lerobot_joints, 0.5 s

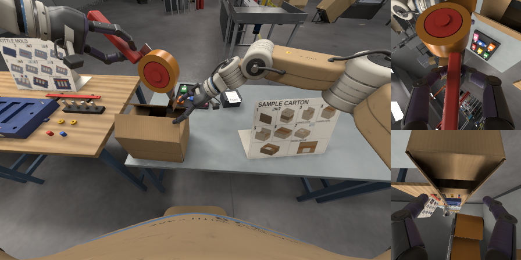R joints 93 14 -93 78 -41 16 -12, 470 66 283, 8 74 -67, -99 10 0, 104, tips 0 -60 146, 0 60 146. L joints 114 57 -79 112 -56 10 79, 484 184 485, 56 -63 -54, 7 69 -72, 15, tips 0 14 145, 0 -17 146. Torso joints 534. Base. Head 0 52. Camera 96 2 636, 61 0 -79, 0 -100 0
{"right_j1.pos": 92.6, "right_j2.pos": 13.8, "right_j3.pos": -92.6, "right_j4.pos": 78.5, "right_j5.pos": -41.4, "right_j6.pos": 15.7, "right_j7.pos": -11.8, "right_grip.pos": 82, "right_thumb_x.pos": 0.0, "right_thumb_y.pos": -60.3, "right_thumb_z.pos": 145.7, "right_index_x.pos": 0.0, "right_index_y.pos": 59.9, "right_index_z.pos": 146.4, "left_j1.pos": 113.7, "left_j2.pos": 57.4, "left_j3.pos": -79.3, "left_j4.pos": 111.7, "left_j5.pos": -55.6, "left_j6.pos": 9.8, "left_j7.pos": 79.2, "left_grip.pos": 12, "left_thumb_x.pos": 0.0, "left_thumb_y.pos": 14.4, "left_thumb_z.pos": 144.7, "left_index_x.pos": 0.0, "left_index_y.pos": -17.1, "left_index_z.pos": 146.1, "t1.pos": 534.2, "forward.pos": 0.0, "left.pos": 0.0, "turn_left.pos": 0.0, "pan.pos": -0.1, "tilt.pos": 52.0}

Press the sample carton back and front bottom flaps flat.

{"right_j1.pos": 85.5, "right_j2.pos": 13.1, "right_j3.pos": -95.4, "right_j4.pos": 76.1, "right_j5.pos": -36.6, "right_j6.pos": 12.8, "right_j7.pos": -17.0, "right_grip.pos": 83, "right_thumb_x.pos": 0.0, "right_thumb_y.pos": -60.3, "right_thumb_z.pos": 145.6, "right_index_x.pos": 0.0, "right_index_y.pos": 60.2, "right_index_z.pos": 146.4, "left_j1.pos": 104.6, "left_j2.pos": 60.1, "left_j3.pos": -80.2, "left_j4.pos": 120.7, "left_j5.pos": -47.4, "left_j6.pos": -1.7, "left_j7.pos": 80.0, "left_grip.pos": 0, "left_thumb_x.pos": 0.0, "left_thumb_y.pos": -11.6, "left_thumb_z.pos": 131.7, "left_index_x.pos": 0.0, "left_index_y.pos": 26.9, "left_index_z.pos": 115.1, "t1.pos": 534.3, "forward.pos": 0.1, "left.pos": 0.1, "turn_left.pos": 0.0, "pan.pos": -0.2, "tilt.pos": 52.1}
